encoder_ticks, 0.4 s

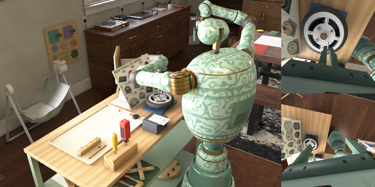R joints 141 54 -108 100 -110 133 -135, 408 -301 449, 0 0 -100, -74 -67 0, 110. L joints 82 14 -88 87 113 -109 35, 465 22 140, 0 2 -100, -95 -30 -1, 10. Torso joints 386. Base. Camera -869 1116 1050, 72 -50 -47, -58 -81 -3
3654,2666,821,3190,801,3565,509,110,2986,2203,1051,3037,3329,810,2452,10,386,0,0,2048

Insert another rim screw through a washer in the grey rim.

3654,2667,821,3190,801,3565,508,110,2985,2182,1052,3017,3321,815,2450,0,386,0,0,2048
